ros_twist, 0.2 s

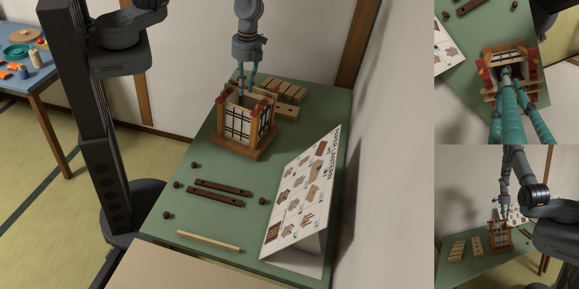R 469 -144 284, 1 0 -100, -97 25 -1, 29. Base. Camera 115 -1142 999, 18 70 -69, 97 -24 0

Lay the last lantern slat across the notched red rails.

twist: {linear: {x: -0.142, y: -0.224, z: -0.053}, angular: {x: 0.00, y: 0.01, z: 0.12}}
gripper: {position: 0.029}
cmd_vel: {linear: {x: 0.000, y: 0.000}, angular: {z: 0.00}}
